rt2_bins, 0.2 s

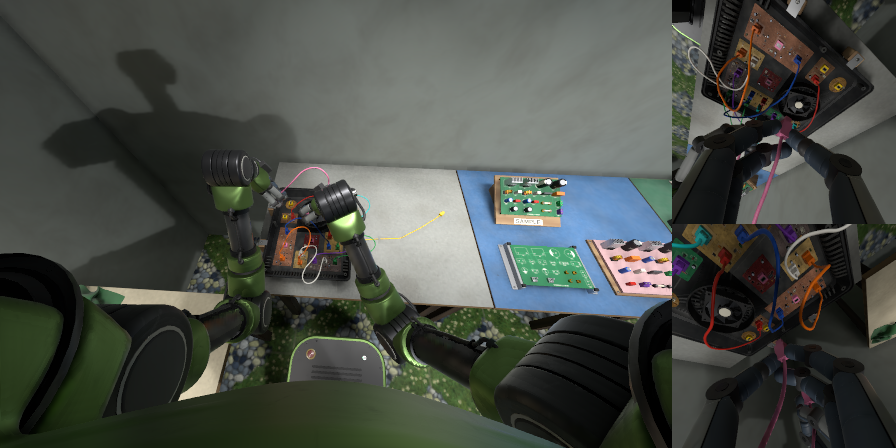R 499 120 212, 18 58 -79, -84 51 19, 0, tips 0 -12 147, 12 9 143, -12 -4 137. L 523 196 250, 15 -36 -92, 87 48 -5, 0, tips 0 10 146, 12 -11 145, -12 2 138. Base. Camera 102 7 802, 52 3 -85, 6 -100 0

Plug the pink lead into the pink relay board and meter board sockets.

0 128 125 85 128 127 130 255 128 128 128 128 128 128 128 128 128 122 158 114 114 132 134 255 128 128 128 128 128 128 128 128 128 128 128 128
